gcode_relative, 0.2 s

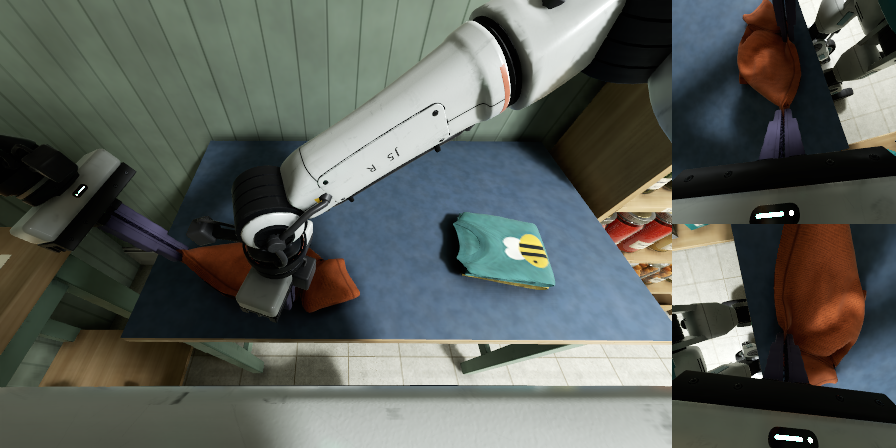R 299 86 36, 2 10 -100, 96 -29 -1, 3. L 358 268 101, -2 -41 -91, -98 17 -5, 3. Base. Head 0 54. Camera 143 0 480, 58 0 -81, 0 -100 0

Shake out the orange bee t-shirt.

T1 G91 G1 X6.3 Y-4.9 Z19.5 A4.1 B-0.6 C1.2 S1.1
T2 G91 G1 X1.8 Y-0.8 Z6.1 A0.9 B0.9 C0.1 S0.0
